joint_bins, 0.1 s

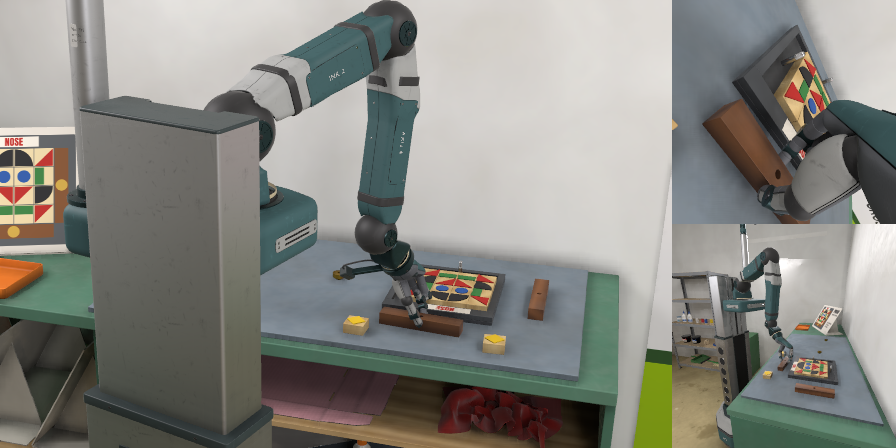R joints 16 63 125 -50 -33, 479 -125 37, 6 -35 -93, 99 17 0, 14, tips 16 27 124, 16 67 125, 7 44 71. Torso joints 810. Base. Camera -1081 -833 821, 82 47 -33, 51 -86 2

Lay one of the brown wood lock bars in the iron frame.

130 127 130 131 144 0 128 128 128 128 128 128 128 128 128 128 128 128 128
